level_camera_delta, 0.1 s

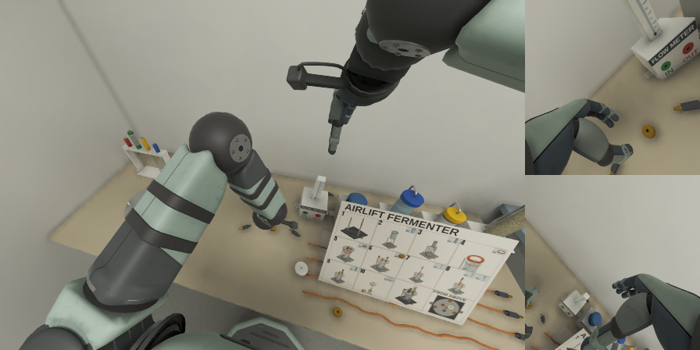R 133 206 301, 0 100 0, 27 0 96, 81, tips 13 -10 103, 18 89 104, 3 90 105, -11 90 102. L 20 624 361, 0 100 -1, 0 -1 -100, 39, tips 13 -13 104, 20 -65 105, 5 -65 105, -8 -34 55. Base. Camera 718, 0 73 68, 100 0 0

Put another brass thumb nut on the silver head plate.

R500500500500500500500 L520523502501475500499t500500500i500500500m500500500r500500500 B500500500
